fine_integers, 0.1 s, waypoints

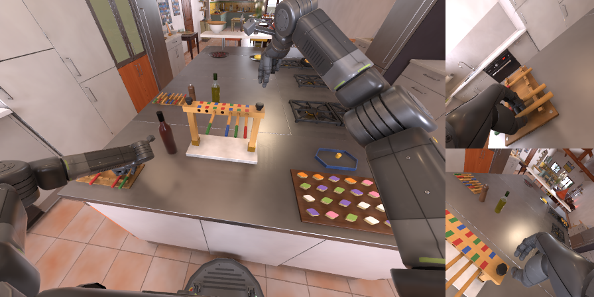R 656 -111 384, 0 0 -100, 100 5 0, 20, tips 15 29 124, 24 64 125, 7 65 126, -10 40 66, -21 39 60. L 462 469 30, 1 19 -98, -8 -98 -19, 7, tips 15 -35 125, 23 -57 126, 7 -57 126, -10 -40 63, -21 -39 57. Base. Head 4 45. Camera 75 7 604, 70 4 -71, 6 -100 0
65604,-11127,38411,-21598,-22780,58,2022,1522,2926,12435,2368,6438,12483,653,6458,12558,-986,4017,6620,-2141,3914,5979,46229,46892,2973,-29474,1175,-77,716,1514,-3516,12460,2349,-5748,12566,654,-5716,12572,-961,-4006,6342,-2113,-3895,5741,0,0,0,625,7858

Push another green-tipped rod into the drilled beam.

65565,-11142,38443,-21722,-22662,9,2009,1483,2891,12457,2373,6456,12488,650,6476,12539,-1001,4041,6597,-2097,3854,5938,46206,46914,3038,-29473,1174,-84,0,1681,-4880,12013,2282,-5032,12274,633,-5133,12319,-962,-4006,6042,-2013,-3995,5441,1,-5,-1,600,7858
